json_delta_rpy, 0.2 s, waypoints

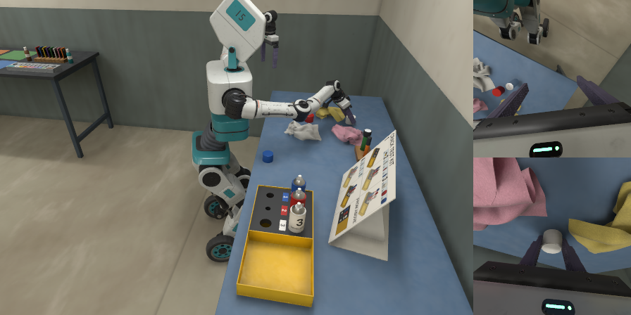R 727 -1 25, 57 7 -82, -12 99 0, 48. L 314 343 258, 0 0 -100, -31 95 0, 128. Base. Camera -90 -1537 888, 9 82 -57, 99 -12 -1

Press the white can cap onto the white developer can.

{"right": {"position": {"x": -3.2, "y": -0.3, "z": 12.0}, "grip": 0.36}, "left": {"position": {"x": 0.1, "y": -0.3, "z": 0.1}}}
